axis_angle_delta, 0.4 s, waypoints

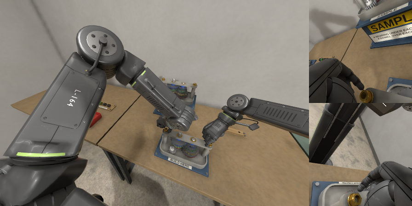R 466 -100 147, 0 0 -100, -77 63 0, 18, tips 13 18 105, 13 61 105, 5 36 62, -8 34 55, -18 33 50. L 463 107 148, 0 0 -100, -63 -78 0, 15, tips 13 -20 104, 13 -58 105, 5 -37 62, -8 -34 56, -18 -33 50. Base. Camera 134 33 576, 72 31 -62, 39 -92 0

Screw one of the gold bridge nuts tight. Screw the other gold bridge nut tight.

right position: 0.1 0.1 0.1; rotation: 0.03 0.08 -1.00 1.0; gripper: 1.0; thumb: 0.0 0.6 0.0; index: 0.0 -0.5 0.0; middle: 0.0 0.0 0.0; ring: 0.0 0.0 -0.1; little: 0.0 0.0 0.0
left position: 0.0 0.1 -0.1; rotation: 0.03 0.06 -1.00 1.0; gripper: 0.9; thumb: 0.0 -0.4 0.0; index: 0.0 0.4 0.0; middle: 0.0 0.1 0.1; little: 0.0 0.0 0.0
